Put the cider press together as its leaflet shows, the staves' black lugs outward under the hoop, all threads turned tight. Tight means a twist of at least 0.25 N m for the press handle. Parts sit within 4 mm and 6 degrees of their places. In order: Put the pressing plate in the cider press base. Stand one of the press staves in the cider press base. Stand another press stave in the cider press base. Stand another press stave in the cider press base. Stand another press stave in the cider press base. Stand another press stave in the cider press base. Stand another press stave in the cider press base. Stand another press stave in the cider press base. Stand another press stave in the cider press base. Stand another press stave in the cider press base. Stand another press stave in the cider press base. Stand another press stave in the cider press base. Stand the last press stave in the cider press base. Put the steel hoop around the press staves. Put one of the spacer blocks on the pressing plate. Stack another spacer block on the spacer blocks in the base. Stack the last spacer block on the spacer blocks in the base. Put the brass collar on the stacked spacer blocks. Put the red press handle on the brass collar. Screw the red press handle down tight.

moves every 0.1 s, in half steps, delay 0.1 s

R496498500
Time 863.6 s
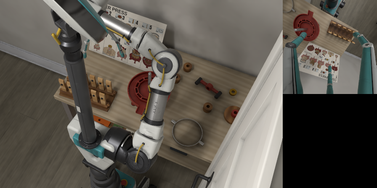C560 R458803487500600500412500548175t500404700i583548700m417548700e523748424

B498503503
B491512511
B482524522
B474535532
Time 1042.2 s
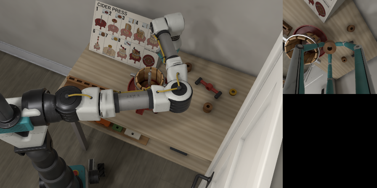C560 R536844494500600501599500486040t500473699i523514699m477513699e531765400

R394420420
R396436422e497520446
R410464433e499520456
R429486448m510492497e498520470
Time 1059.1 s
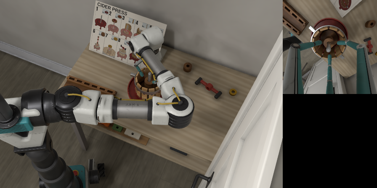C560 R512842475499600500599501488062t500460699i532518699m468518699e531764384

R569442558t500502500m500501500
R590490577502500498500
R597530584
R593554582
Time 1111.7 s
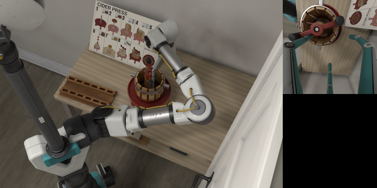C560 R526840479501600501571499571148t500421700i570541700m430541700e552774390

R420500560
R451502587t500497499
R494502598
R533500592
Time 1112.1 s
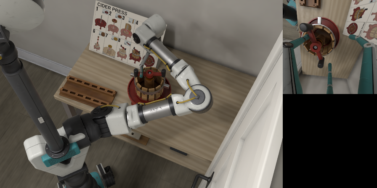C560 R514840488500600500571500571150t500417699i570541700m430541700e553776403

R570500564
R592498531t500502501
R595498483t500503501
R585498445t500504502e504482426
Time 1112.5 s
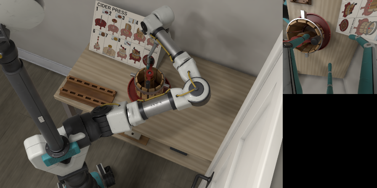C560 R526841499500600500571501571151t500415699i570541700m430541700e552779412

R553498413t500504501
R516498399
R469498404
R434500420t500499500
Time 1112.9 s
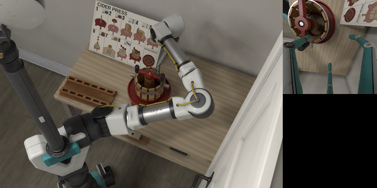C560 R534841486500600501571500571147t500421700i570541700m430541700e553775397

R408500457t500498500
R400500494t500496499
R412500537t500496499
R434502566e504522598
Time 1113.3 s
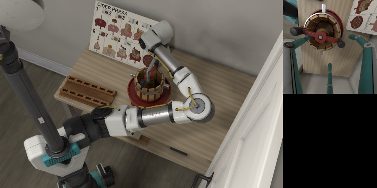C560 R520841479501600501571499571148t500420700i570541700m430541700e552773391

R466502576t500498499e504532596
R492500574e501530580
R511498557
R516498539
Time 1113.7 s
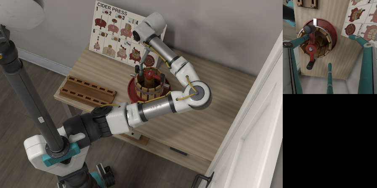C560 R515841492500600500571500571151t500416699i570541700m430541700e552776407

R513498521t500502501
hold
Rt500503501
Rt500504501
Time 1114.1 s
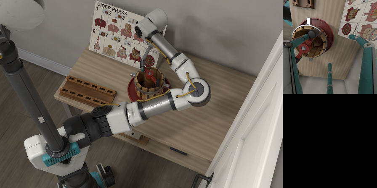C560 R517842496500600500571500571151t500416699i570541700m430541700e552778411

hold
Rt500504501
R502496500t500505501
R510496507
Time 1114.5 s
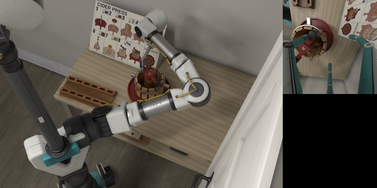C560 R517842496500600500571500571150t500417699i570541700m430541700e552778411

R515496511
R519498513t500505501
R519498511
R520498507
